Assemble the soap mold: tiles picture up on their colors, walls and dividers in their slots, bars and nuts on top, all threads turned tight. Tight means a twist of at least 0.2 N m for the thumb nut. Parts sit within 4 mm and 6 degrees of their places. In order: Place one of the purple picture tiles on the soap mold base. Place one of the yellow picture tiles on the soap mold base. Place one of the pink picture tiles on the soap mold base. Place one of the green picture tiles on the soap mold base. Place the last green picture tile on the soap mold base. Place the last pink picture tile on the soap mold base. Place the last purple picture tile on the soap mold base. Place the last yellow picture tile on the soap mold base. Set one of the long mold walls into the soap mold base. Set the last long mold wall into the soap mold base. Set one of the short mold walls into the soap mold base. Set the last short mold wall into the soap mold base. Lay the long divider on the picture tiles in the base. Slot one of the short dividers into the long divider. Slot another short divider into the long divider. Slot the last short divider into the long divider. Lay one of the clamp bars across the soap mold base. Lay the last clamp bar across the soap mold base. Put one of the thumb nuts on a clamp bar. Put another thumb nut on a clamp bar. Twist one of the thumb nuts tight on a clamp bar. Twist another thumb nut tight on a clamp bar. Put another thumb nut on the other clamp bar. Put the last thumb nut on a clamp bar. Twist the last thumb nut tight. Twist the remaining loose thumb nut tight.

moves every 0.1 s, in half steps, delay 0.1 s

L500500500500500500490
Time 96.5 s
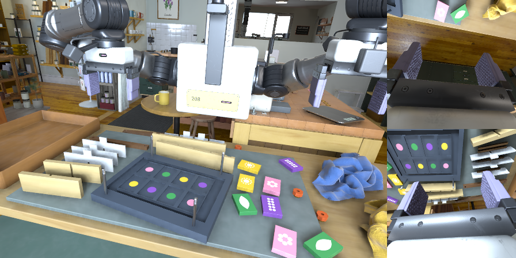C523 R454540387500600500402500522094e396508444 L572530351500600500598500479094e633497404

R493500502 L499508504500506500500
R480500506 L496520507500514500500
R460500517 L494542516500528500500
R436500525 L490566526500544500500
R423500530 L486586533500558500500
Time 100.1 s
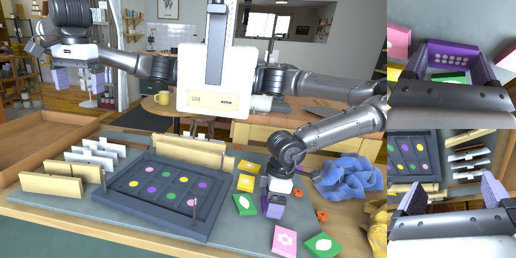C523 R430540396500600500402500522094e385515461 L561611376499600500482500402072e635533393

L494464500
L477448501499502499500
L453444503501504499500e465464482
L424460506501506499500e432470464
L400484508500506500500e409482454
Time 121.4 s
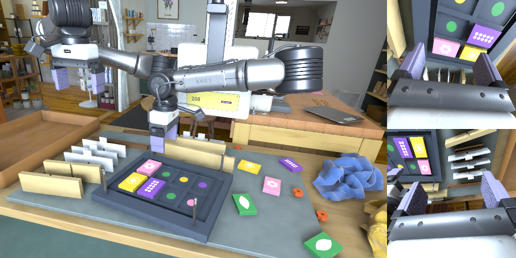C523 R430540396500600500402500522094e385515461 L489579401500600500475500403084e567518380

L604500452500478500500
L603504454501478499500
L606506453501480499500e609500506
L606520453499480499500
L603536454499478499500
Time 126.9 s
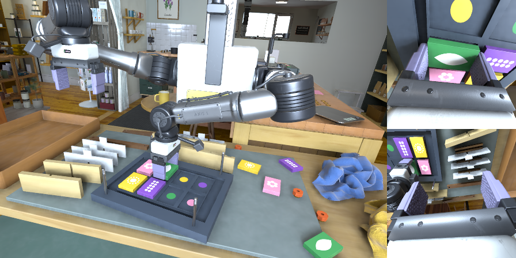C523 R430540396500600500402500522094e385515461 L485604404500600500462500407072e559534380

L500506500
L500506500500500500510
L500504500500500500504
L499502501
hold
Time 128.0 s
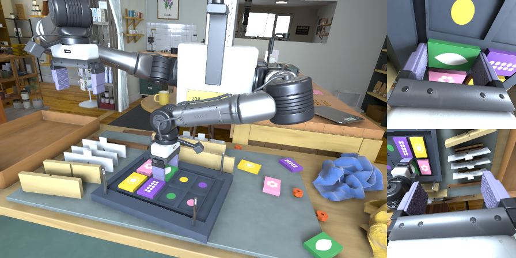C523 R430540396500600500402500522094e385515461 L485605404500600500462500407076e559535380

L503462500e504472501
L508450494500502500500e514466499
L519448488500504500508e527466498
L540466474500508500500e551478492
L565490459500512500500e573492489
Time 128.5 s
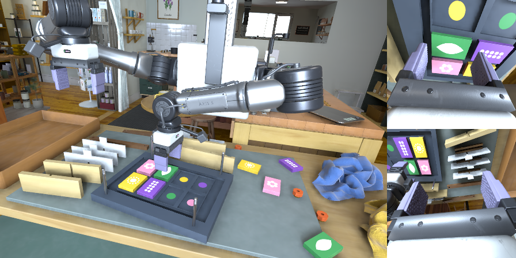C523 R430540396500600500402500522094e385515461 L489594401500600500459500409076e565527379

L587504447500516500500e596500488
L600506440500520500500e607502493
L604508435501522499500e612502500
L604508435501522499500
L604508435500522500500
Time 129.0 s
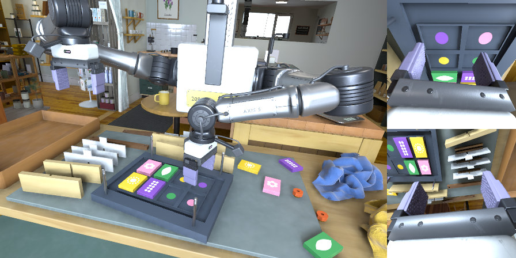C523 R430540396500600500402500522094e385515461 L516596384500600500443500418084e595528378

L605508437500522500500
L605508437500520500500e599504526
L604506435499520499500e587502529
L604506435499522499500e582508532
L602508437500522500500e575510534
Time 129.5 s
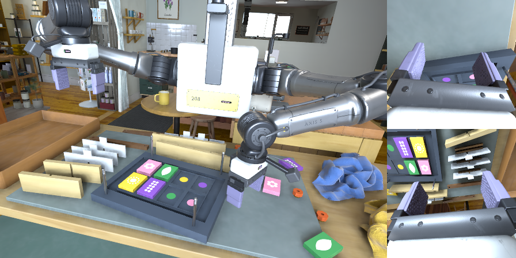C523 R430540396500600500402500522094e385515461 L545598367500600500427500431084e622530385

L602508437500520500500e566508534
L604506435499520499500e561508534
L602506437499522499500e552510532
L597508440500520500500e542508528
L579512450500516500500
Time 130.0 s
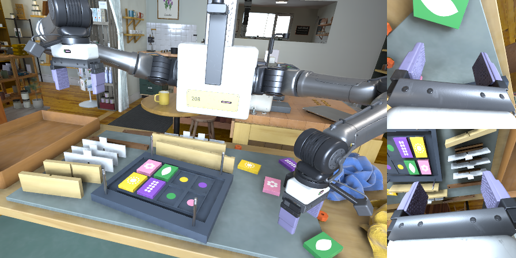C523 R430540396500600500402500522094e385515461 L573600349500600501415500447084e638533395

L557516465499512499500
L530522482499508499500
L510526493
L503518497
hold
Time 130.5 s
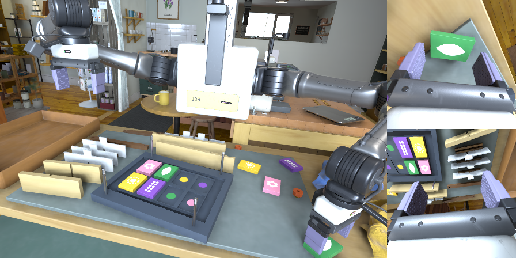C523 R430540396500600500402500522094e385515461 L581605344500600500412500452084e640536396

hold
hold
L499510501
L497522503
L499526504
L499520501501500501480
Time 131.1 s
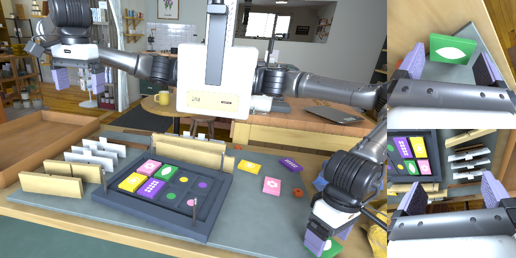C523 R430540396500600500402500522094e385515461 L581608345500600500412500452084e640537396

L500514500
L500508500
hold
hold
hold
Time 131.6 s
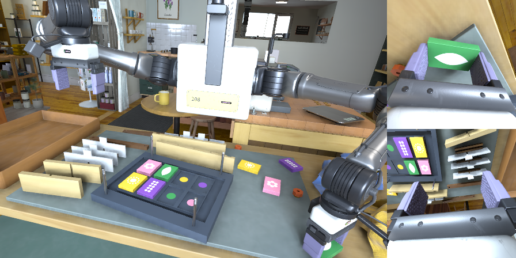C523 R430540396500600500402500522094e385515461 L581611345500600501412500452073e640538396

hold
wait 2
L499482499
L493462502500498500500
L472436510500494500500e496468499
L447418519500488500500e486460492
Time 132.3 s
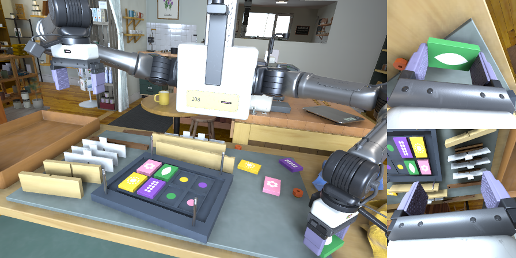C523 R430540396500600500402500522094e385515461 L579603346500600501413500450072e639535396

L416418529500482500500e468458481
L395432539500478500500e446460470
L383456544500476500500e433472463
L379480543500474500500e421480459
L379494543500474500500e412486460
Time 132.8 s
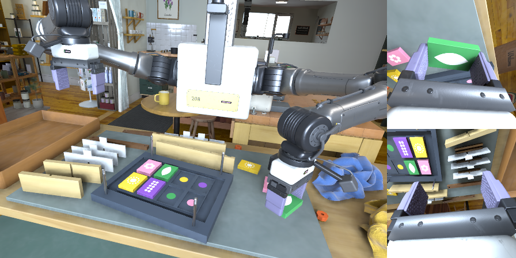C523 R430540396500600500402500522094e385515461 L550588356500600500426500433072e624526387

L380496544500474500500e408486464
L380498544501472501500e404490468
L380498544501472501500e397492473
L380498544500474500500e392494479
L381500543500474500500e388496486
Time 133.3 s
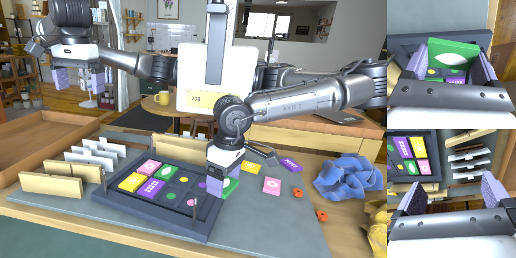C523 R430540396500600500402500522094e385515461 L517587368500600500445500416072e596523379

L384514543500476500500e388506492
L394532538500478500500e394516497
L419554529499482501500e416530499
L447566519500488503500e443540499
L475556509501494501500
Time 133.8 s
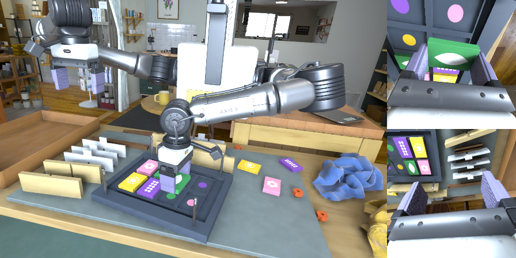C523 R430540396500600500402500522094e385515461 L492598377500600500462500408072e570529378

L493538502500498500500
L500520500
hold
hold
L501498499
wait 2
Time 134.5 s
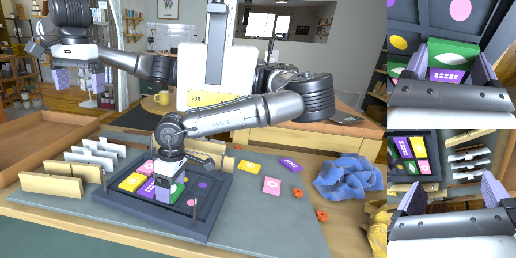C523 R430540396500600500402500522094e385515461 L491603378500600500462500407072e569532378

L500500500
L500502503
L500506503
L500508500
L500508500
L500508500
L500506500500500500510
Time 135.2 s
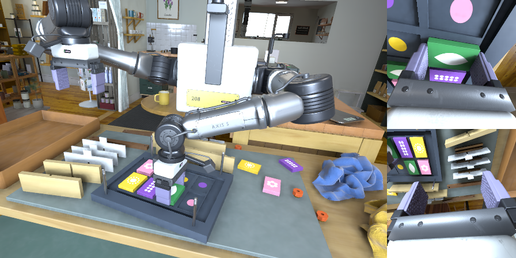C523 R430540396500600500402500522094e385515461 L491605378500600500462500407072e569533378

L500502500500500500504
hold
hold
hold
hold
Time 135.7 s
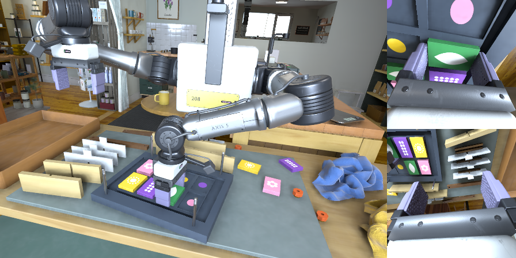C523 R430540396500600500402500522094e385515461 L491605378500600500462500407076e569533378

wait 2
R500496500 L500496500
R500486500e500482503 L500486500e500482500
R500472500e500466503 L500472500e500468500
R500458500e501458501 L500458500e500458500
R500452500e501458499 L500452500e503456500
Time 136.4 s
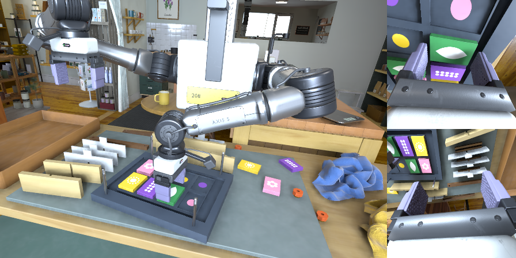C523 R430534396500600500402500522094e385509461 L491599378500600500462500407076e569527378

R500450500e501456499 L500450500e503454500
R499456499e500456500 L500456500e500456500
R499458499e500458500 L500458500e500458500
R500460500e500460500 L500462500e500460500
R500460500e500460500 L500460500e500460500
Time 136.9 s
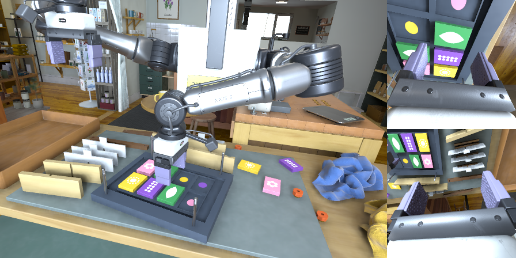C523 R430522396500600500402500522094e385497461 L491587378500600500462500407076e569515378

R500462500e500460500 L500462500e500460500
R500460500e500460500 L500460500e500460500
R500464500e499462501 L500464500e500462500
R500472500e499464501 L500472500e499468499
L500488500e497480500
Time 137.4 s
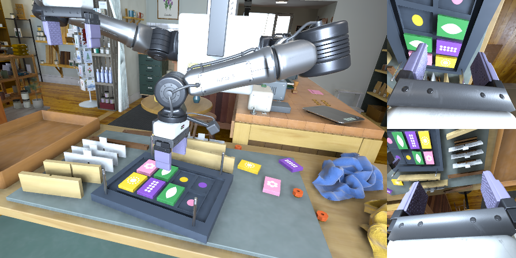C523 R430512396500600500402500522094e385486461 L491577378500600500462500407076e569505378

L500498500e500494500
hold
hold
hold
R500498500
B493500500
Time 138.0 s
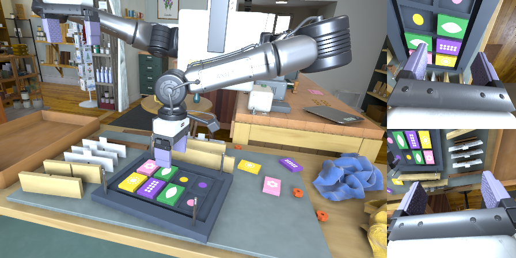C523 R430512396500600500402500522094e385486461 L491576378500600500462500407076e568504378

B479500500
B464500501
B453500501
B449500501
B454500501
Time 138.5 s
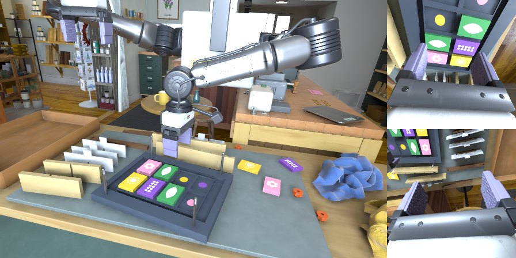C523 R434512415500600500402500521094e389485480 L495576397500600500463500407076e573504397

B465500500
B481500500
hold
hold
hold
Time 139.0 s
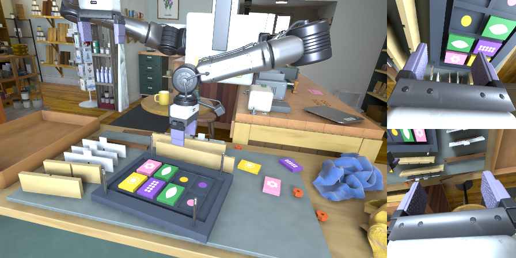C523 R436512424500600500402500521094e391485490 L498576406500600500463500407076e575504407

hold
hold
hold
L514496499500500500508
L532494497
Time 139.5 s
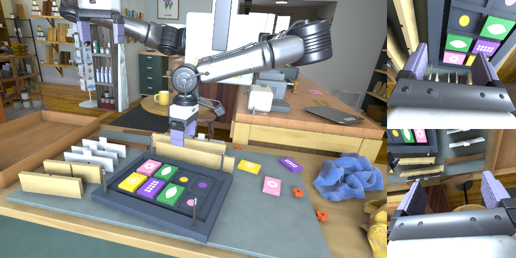C523 R436512424500600500402500521094e391485489 L499576406500600500463500407076e576504406

L561508493
L585526491
L604538490e592510498
L613540490e602506505
L616542490e605510510
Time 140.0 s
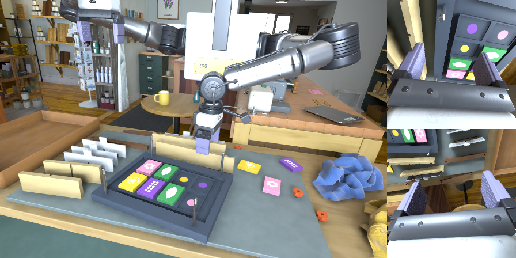C523 R436512424500600500402500521094e391486489 L522583404500600500463500407084e598505406

L617542491e603514516
L616542490e597514522
L616544490e594518527
L613540490e595514533
L607538490e586516536
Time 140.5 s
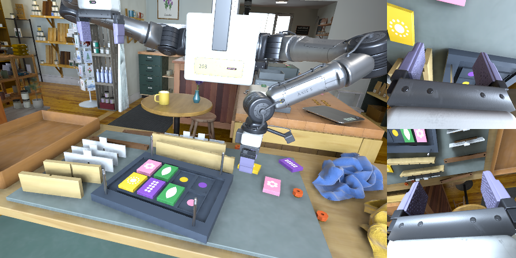C523 R436512424500600500402500521094e391485489 L554595401500600500463500407084e625509413

L589540492e569518531
L565538495e542514522
L535534497
L513530498
L501518499
